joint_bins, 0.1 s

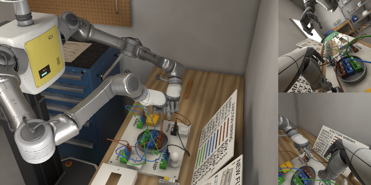R joints 63 49 -59 116 57 -60 65, 640 -29 271, -13 33 -93, 92 38 0, 30, tips 13 19 134, 16 83 135, 7 47 80, -11 43 71. L joints 41 44 -38 94 97 -54 -46, 661 127 131, 8 -33 -94, -20 92 -34, 47, tips 12 -7 133, 16 -94 135, 7 -47 80, -10 -43 71. Torso joints 801. Base. Camera 912 -895 966, -30 77 -56, 94 35 -3

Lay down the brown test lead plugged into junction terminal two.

129 130 129 129 131 127 127 75 128 128 128 128 128 128 128 128 128 128 128 128 129 129 128 130 127 128 131 118 128 128 128 128 128 128 128 128 128 128 128 128 128 128 128 128
